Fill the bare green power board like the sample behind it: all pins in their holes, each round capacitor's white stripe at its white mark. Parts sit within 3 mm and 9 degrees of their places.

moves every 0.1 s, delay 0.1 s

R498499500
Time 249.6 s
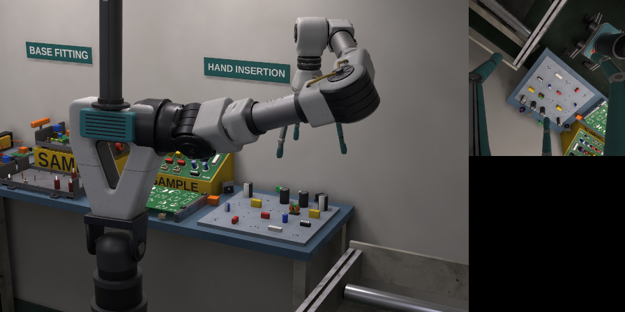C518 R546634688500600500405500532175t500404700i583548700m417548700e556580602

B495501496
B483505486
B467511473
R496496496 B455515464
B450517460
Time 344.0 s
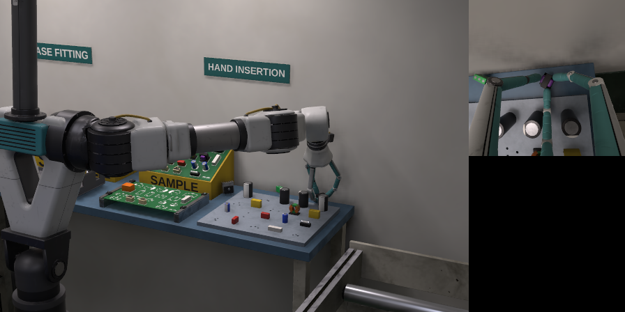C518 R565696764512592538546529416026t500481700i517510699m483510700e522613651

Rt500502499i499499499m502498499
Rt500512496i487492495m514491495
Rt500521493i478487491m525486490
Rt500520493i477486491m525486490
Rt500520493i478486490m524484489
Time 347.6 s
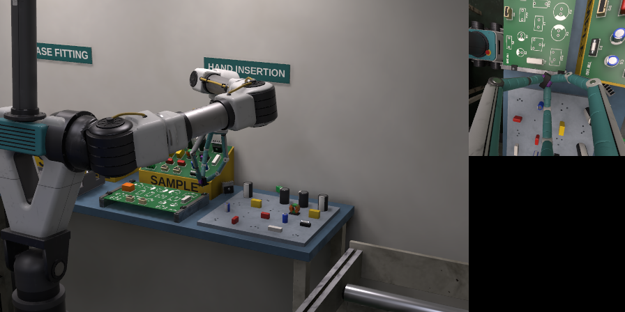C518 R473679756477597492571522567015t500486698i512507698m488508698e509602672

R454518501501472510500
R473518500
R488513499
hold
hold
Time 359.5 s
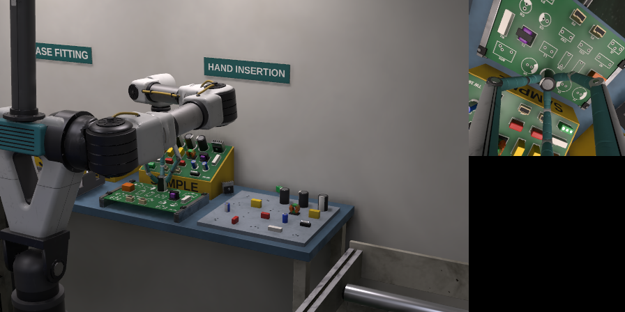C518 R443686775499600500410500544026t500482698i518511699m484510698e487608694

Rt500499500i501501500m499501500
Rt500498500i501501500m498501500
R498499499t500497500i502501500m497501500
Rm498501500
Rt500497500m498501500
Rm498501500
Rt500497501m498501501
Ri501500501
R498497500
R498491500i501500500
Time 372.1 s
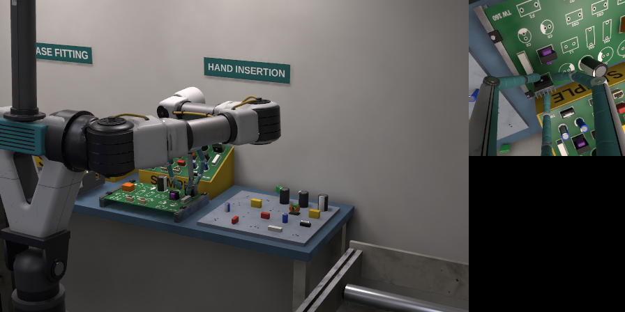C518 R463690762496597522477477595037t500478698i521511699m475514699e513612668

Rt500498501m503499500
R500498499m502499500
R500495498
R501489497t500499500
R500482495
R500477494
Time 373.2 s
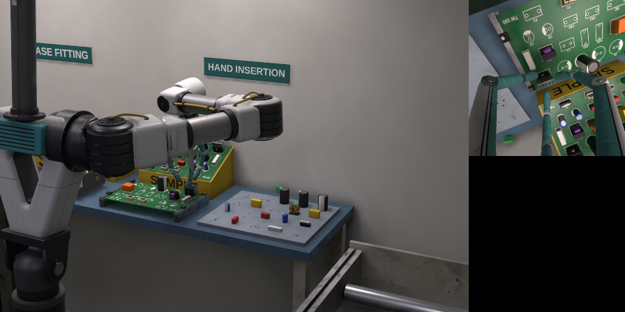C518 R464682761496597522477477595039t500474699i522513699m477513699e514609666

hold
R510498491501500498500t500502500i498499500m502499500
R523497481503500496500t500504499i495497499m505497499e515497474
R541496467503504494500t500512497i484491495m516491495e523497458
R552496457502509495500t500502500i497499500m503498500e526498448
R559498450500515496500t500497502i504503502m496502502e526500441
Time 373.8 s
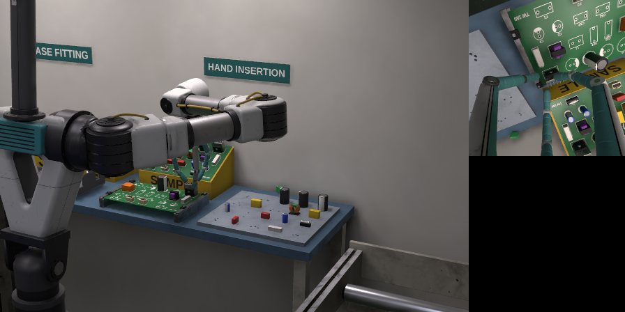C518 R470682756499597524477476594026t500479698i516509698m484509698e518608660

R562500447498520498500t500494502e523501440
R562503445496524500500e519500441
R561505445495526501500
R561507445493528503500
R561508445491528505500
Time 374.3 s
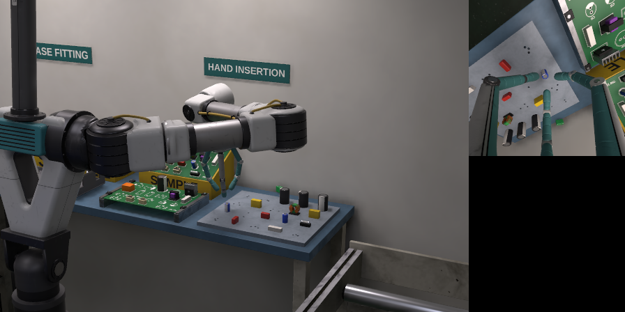C518 R494682736507597522501478598033t500477699i520512700m480511700e527608637

R561508445489528506500
R561509445488526507500
R559510447489522507500e503503461
R553512452490517507500e502503466
R538515465493511505500e501503478
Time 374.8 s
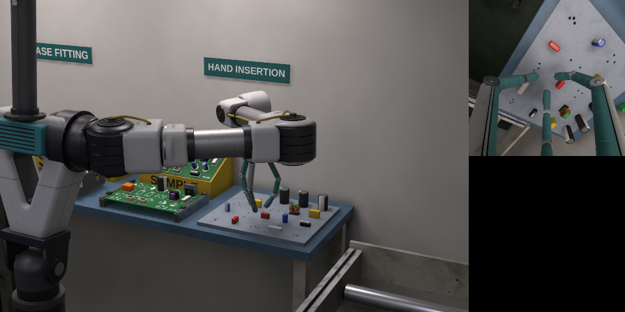C518 R518686714504600506537492593033t500477699i520512700m480511700e529610619

R522517480e500504489
R509514491
R502509497
hold
hold
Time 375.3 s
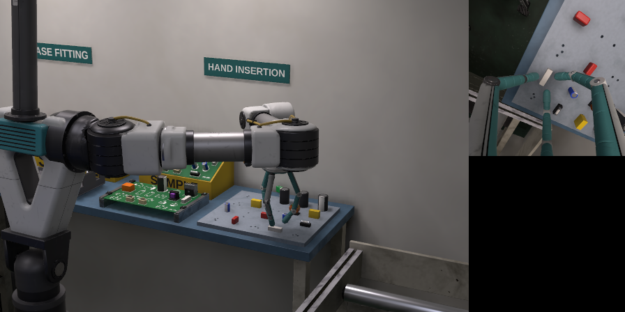C518 R528692705500600500545500589033t500477699i520512700m480511700e530610613

hold
hold
R498504499
R498510500
R498513500
R498511500
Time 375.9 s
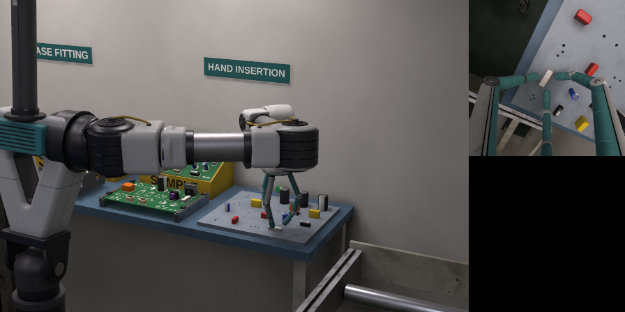C518 R528694705500600500545500589033t500477699i520512700m480511700e530611614

R498507500
Rt500503500i497498500m503498500
Rt500505500i495497500m505497500
Rt500505500
Rt500505500i495497500m505497500
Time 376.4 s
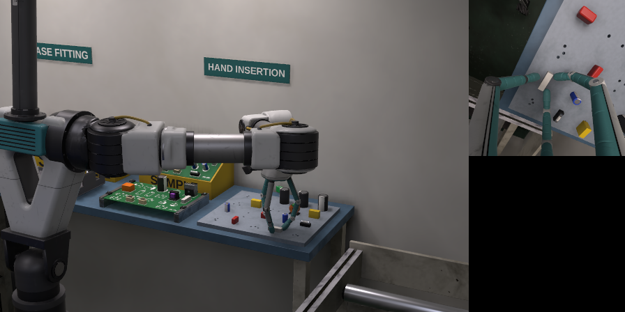C518 R528697705500600500545500589028t500479699i517510700m483510700e530612614

Rt500505500i495497500m505497500
Rt500505500i495497500m505497500
Rt500501500i495497500m505497500
Ri495497500m501499500
Rt500500499i494496499
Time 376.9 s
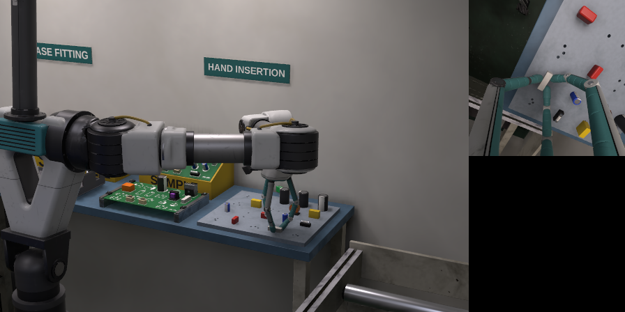C518 R528697705500600500545500589016t500485700i511507700m488507700e530612614

Rt500507498i494495497m508496497
Rt500517494i482488491m521488491
Rt500527489i471482483m531482483
Rt500529487i471480482m527481484
Rt500528488i472480483m525480485
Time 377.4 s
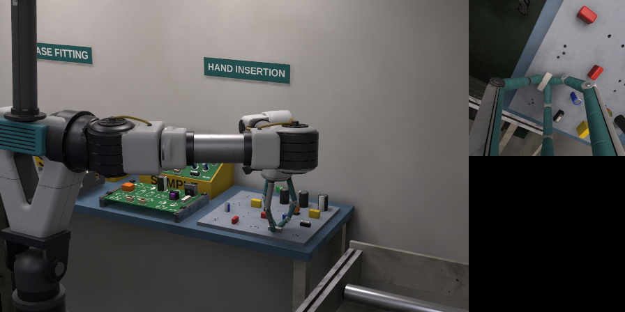C518 R528697705500600500545500589006t500486699i505505698m496505698e530612614

R499497499t500527489i473479483
R499492499m524479486
R498484500i473478483
R491470504
R480460510m523478485
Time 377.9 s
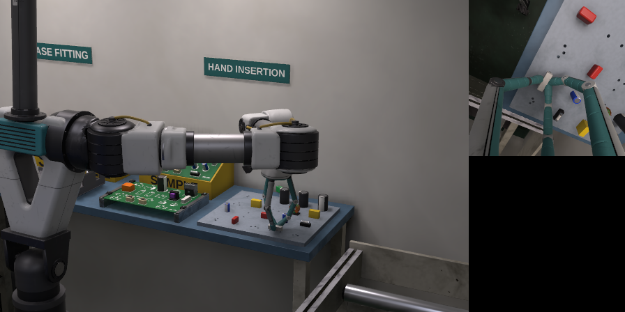C518 R528696705500600500545500589005t500487698i504505698m496505698e530612614

R460463520i474477483
R441473530e498489536
R427486537e496491548
R421493540i475477484m522477486e493492555
R418497541e489494561
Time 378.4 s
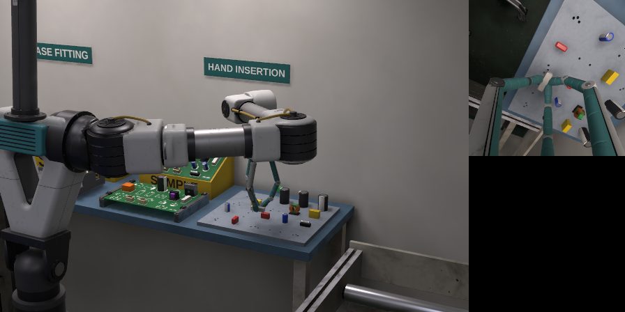C518 R513685713500600500545500589005t500486698i504505698m496505698e529608623

R418498541
R417499541500500501500
R418499541
R418499541e472499567
R418499541i476476484m521477486e467498567
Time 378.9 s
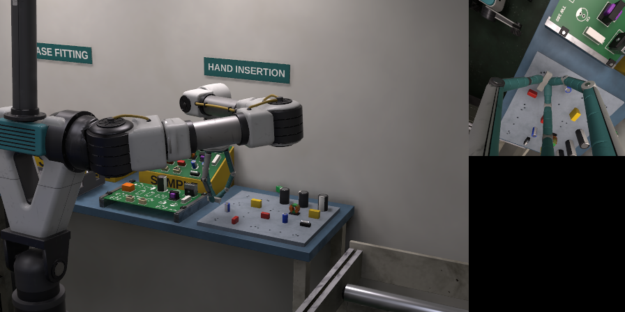C518 R482684729500600500545500589005t500486698i504505698m496505698e523606648

R418499541e462498566
R418499541e457500565
R418499540i478477485m520478487e452501563
R418499540e447502561
R418499541i479476485m520478487e443502557
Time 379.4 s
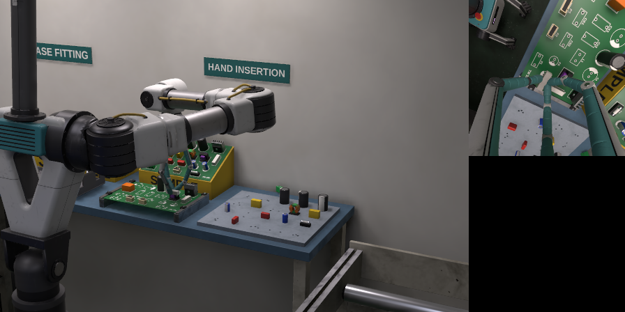C518 R448684747500600499545500589004t500485698i503504698m495504698e504605679

R419499541e439504554
R421502539e437505549
R428506535t500529488i480476486m519478488e439507542
R447512525
R469516514
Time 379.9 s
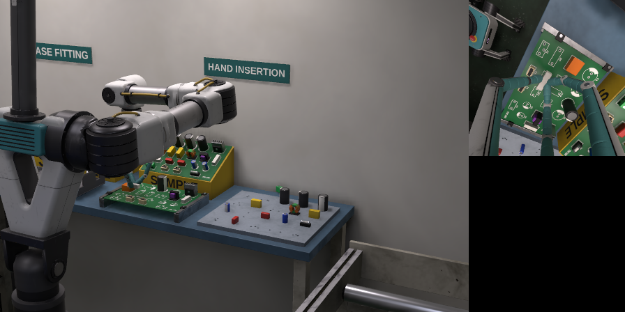C518 R421685761500600499545501589004t500485698i503504698m495504698e484606696

R487514505
Ri481476486m518478488
hold
R498500500
Ri482475487m517478489
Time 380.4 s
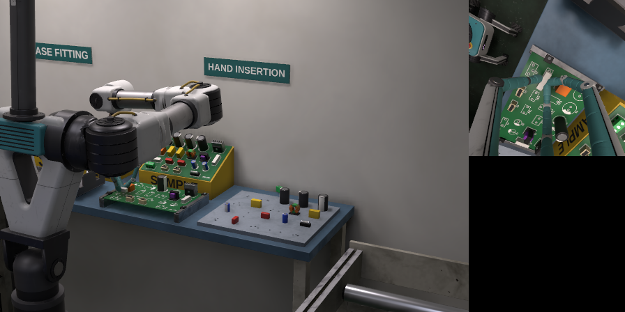C518 R413690765500600500545500589004t500485698i503504698m495503698e477609699

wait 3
R499499500t500530488i483475487m516478489
R500499501500499500500
R500500502
Rt500531487i484475487m515478489
R499501501500499500500
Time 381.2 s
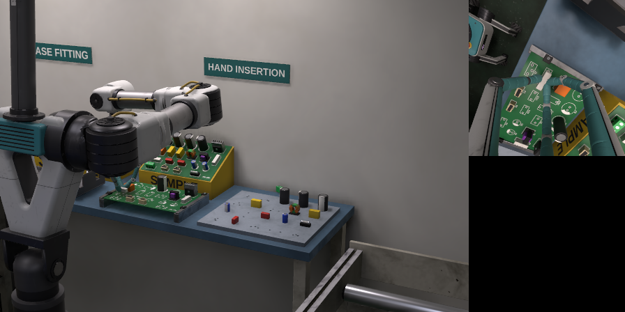C518 R413690766500600500545500589004t500484699i503503698m495503698e477609700

R499502500
R499503499
R499504499
R499505499i485475487m514477489
R499506499
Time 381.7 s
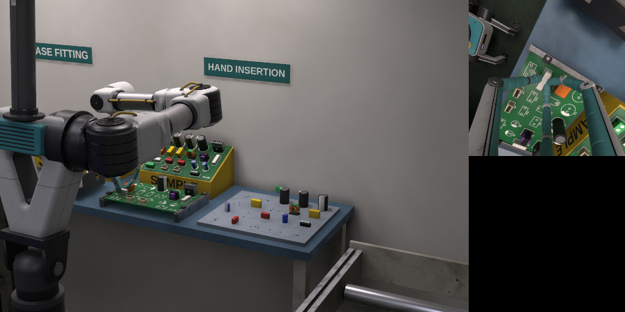C518 R413691766499600500544500590004t500484698i503503698m495503698e477610700

R499506500
R499507499
R499506499
R499505499
hold
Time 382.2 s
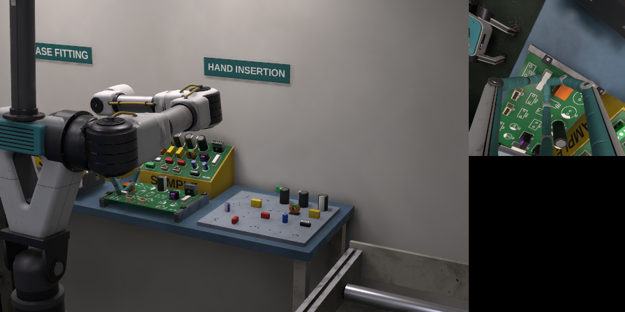C518 R413693766499600500544500590004t500484698i503503697m495502698e477611700

Ri485476488m513477490
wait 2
R499502499
R499499499t500524491i489482492m511483493
Rt500508498i496494498m503494498
Rt500499500i501500500m499500500
Rt500499500i501500500m499500500
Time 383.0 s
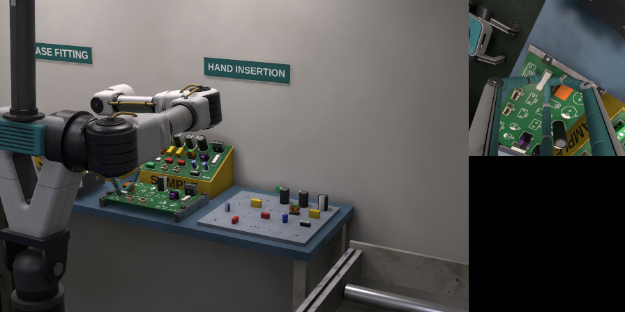C518 R413693766499600500544500590005t500483699i503503698m495503698e477611700

Rt500498500i502500500m498500500
Rt500498500i502500500m498500500
Rt500495500i507503500m493503500
Rt500493500i515507501m487507501
Rt500495500
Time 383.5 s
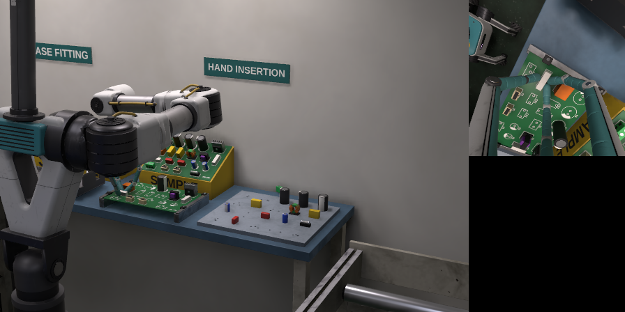C518 R413693766499600500544500590013t500479699i507505698m491505698e477611700

Rt500499500i508504501m494504501
Rt500502500
R499498499t500503500
R499496498
R499490498
R501482498
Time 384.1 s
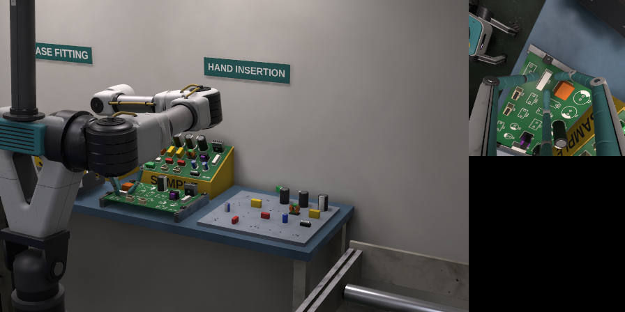C518 R413693766500600500544500590032t500477699i519511699m480511699e477611700

R512474499499499501500
R528469500499497503500t500501500i498499500m502499500e519485489
R551470501502497506500t500503500i496498500m504498500
R571475501506498508500m504498500
R584481501510499510500t500503500
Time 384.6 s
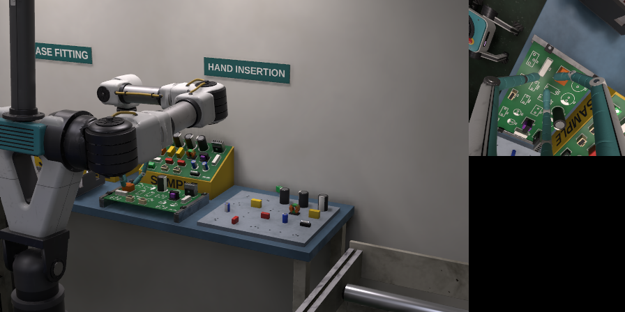C518 R420684766497600500542501591029t500478699i518510699m482510699e483607696

R589486501513500511500i497498499m503498499e567508442
R591489503515502510500t500510497i486492495m513492495
R591492505516503509500t500499500i499500500m501500500
R591496507517505508500t500507498i492495497m509495497
R590500508517506507500t500496502i508504503m493505503e539518442
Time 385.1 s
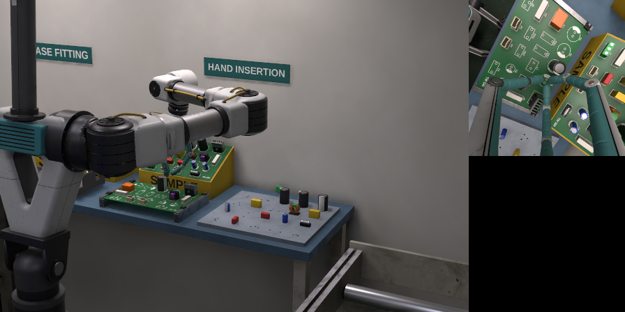C518 R453678768483597516543492590008t500486697i507504696m492504696e508609675

R590503508518507506500e533518444
R590506507519508504500t500496502e528518446
R589510506519509503500m497501501e523520449
R589514505518509502500e518521454
R588517504518509502500e514521460
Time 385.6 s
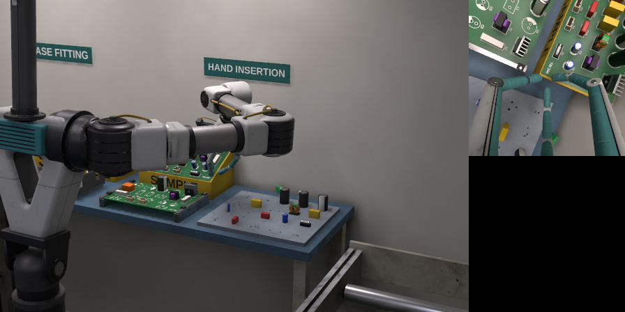C518 R488680773478589540552476582021t500483699i515508699m486509699e521616653

R588519503517509501500
R587521502518509500500
R585522502518509500500
R574521503516508499500
R560518503513506499500
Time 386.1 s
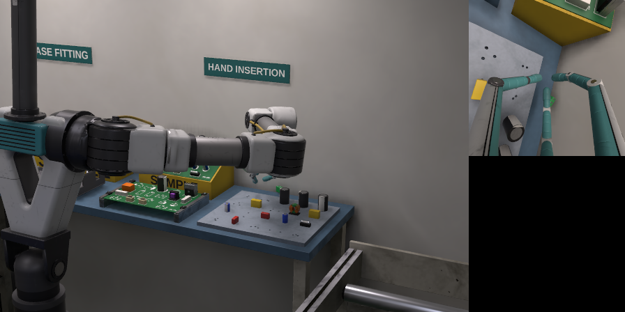C518 R522686776482577562562460568022t500483699i515508699m485508700e525624640

R538512502509504499500
hold
hold
hold
hold
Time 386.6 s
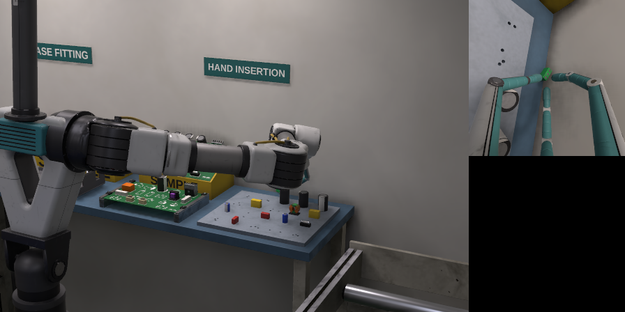C518 R538691777485569571565452559022t500483699i515508699m485508700e525629637

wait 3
R498498500
hold
hold
R495502504500501499500
R493506508499501498500e497500511
R492511512
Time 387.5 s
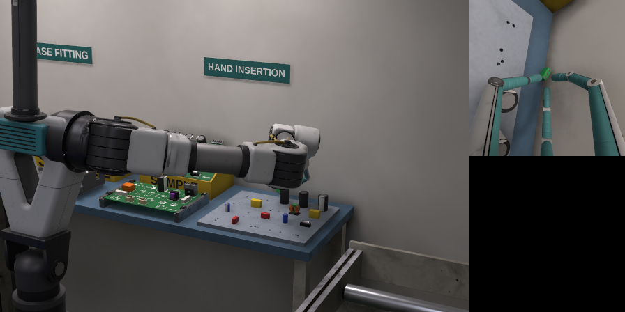C518 R538692778486569571565452559022t500483699i515508699m485508700e525629638

R493513515499501499500
R495513513
R496511511
R497506507
hold
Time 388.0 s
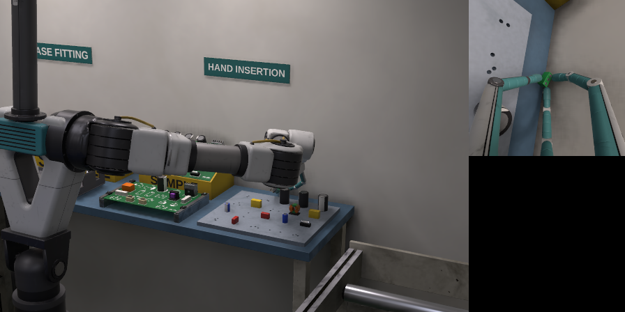C518 R536697783487570571565452559022t500483699i515508699m485508700e523631643

hold
hold
R498499499t500501500i499500500m501499500
Rm501500500
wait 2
Rt500503500i498499500m502498500
Rt500502499i498499499m503498499
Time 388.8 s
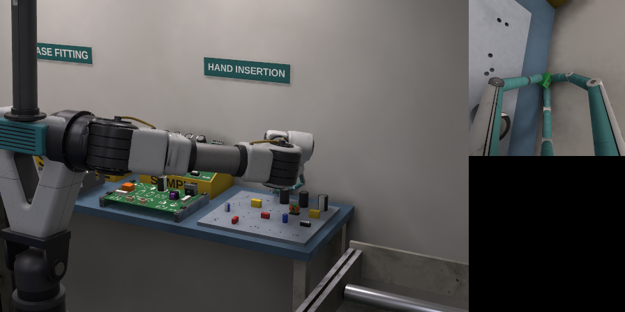C518 R536698784488569571565452559019t500484699i514508699m486508700e523631644

Rt500507498i491495497m510494497
Rt500501500i500500501m501500500
R499498499t500507498i494496498m507495497
Rt500513495i486492494m514490493
Rt500517493i480488490m520486490
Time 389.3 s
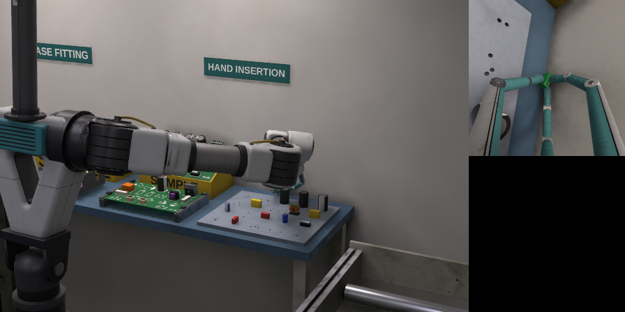C518 R536697784488569571565452559012t500487699i510506698m490507699e523631644

Rt500516494i482489492
Ri484490493m517485492
R499496498
R499491496i484491494m517484492
R499482493
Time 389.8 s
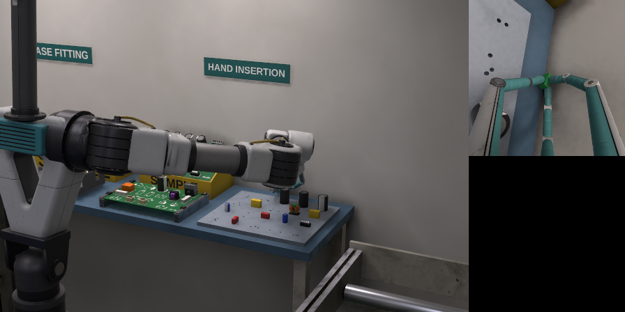C518 R536697784488569571565452559008t500488698i508504697m491507698e523631644

R499475492
R499472492
R499475494i486492494m517483491
R499482496
hold
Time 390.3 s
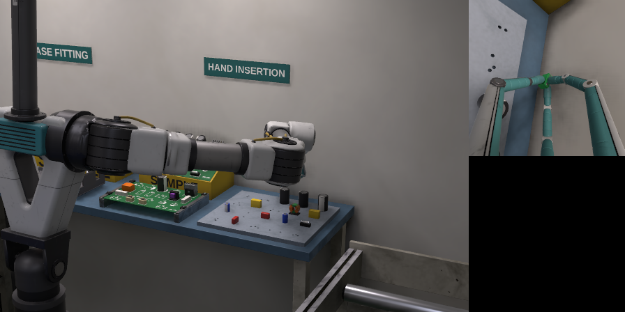C518 R537689781488569571565452559008t500488698i507504697m491506698e524628640

hold
Rm516482491
hold
hold
hold
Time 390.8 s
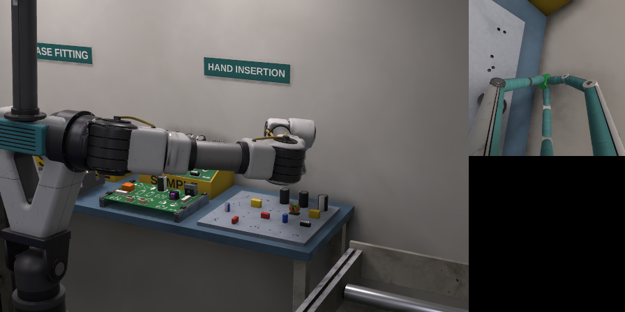C518 R537687781488569571565452559008t500488698i506504697m490505698e525627640

hold
R499499499
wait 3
R499485499i488492494m516482490
R499469499e502487500
R498444500e503478500
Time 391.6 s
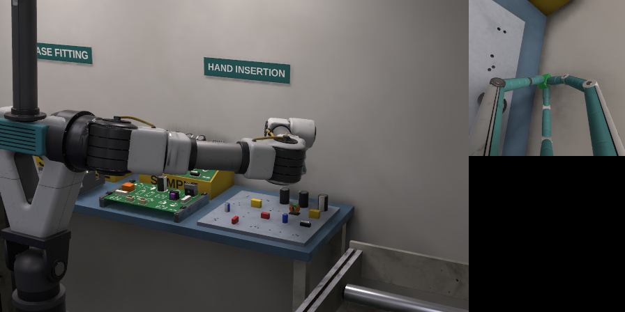C518 R537686781488570571565452559008t500487698i506504697m490505698e525627640

R498426500i490493495e503471501
R497414500e502469502
R498409499e501466505
R498407499e499466507
R498406499e497465510
